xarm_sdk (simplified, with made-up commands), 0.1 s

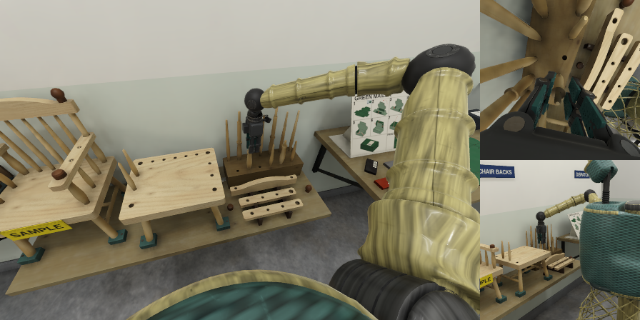R 716 -360 238, 0 0 -100, -99 16 0, 27. Base. Head -24 43. Camera 126 -34 780, 67 -29 -68, -40 -92 0
arm.set_servo_cartesian([716.0, -360.4, 238.0, -179.8, -0.2, -99.4])
arm.set_gripper_position(205)
base.move(0.0, 0.0, 0.0)
head.move(-23.8, 42.9)

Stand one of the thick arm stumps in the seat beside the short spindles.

arm.set_servo_cartesian([715.8, -359.7, 237.4, -179.8, -0.2, -99.4])
arm.set_gripper_position(0)
head.move(-23.7, 42.9)
